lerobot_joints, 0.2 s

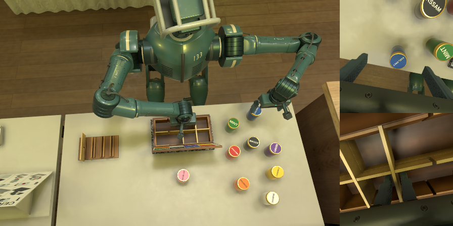R joints 114 14 -113 116 -74 66 -86, 332 -10 823, -1 0 -100, 0 -100 0, 18. L joints 144 87 -125 128 104 -104 42, 308 359 918, 0 0 -100, 0 -100 0, 110. Torso joints 257. Base. Camera 682 -87 1929, -36 2 -93, 7 100 0
{"right_j1.pos": 113.9, "right_j2.pos": 14.1, "right_j3.pos": -112.8, "right_j4.pos": 115.8, "right_j5.pos": -74.4, "right_j6.pos": 66.0, "right_j7.pos": -86.3, "right_grip.pos": 17, "left_j1.pos": 143.9, "left_j2.pos": 87.1, "left_j3.pos": -124.7, "left_j4.pos": 128.0, "left_j5.pos": 104.0, "left_j6.pos": -103.5, "left_j7.pos": 41.8, "left_grip.pos": 100, "t1.pos": 256.5, "forward.pos": 0.0, "left.pos": 0.0, "turn_left.pos": 0.0}

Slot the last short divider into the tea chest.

{"right_j1.pos": 116.1, "right_j2.pos": 15.9, "right_j3.pos": -110.3, "right_j4.pos": 116.1, "right_j5.pos": -71.4, "right_j6.pos": 68.7, "right_j7.pos": -87.7, "right_grip.pos": 17, "left_j1.pos": 143.9, "left_j2.pos": 87.1, "left_j3.pos": -124.7, "left_j4.pos": 128.0, "left_j5.pos": 104.0, "left_j6.pos": -103.5, "left_j7.pos": 41.8, "left_grip.pos": 100, "t1.pos": 256.6, "forward.pos": -0.2, "left.pos": -0.2, "turn_left.pos": 0.0}
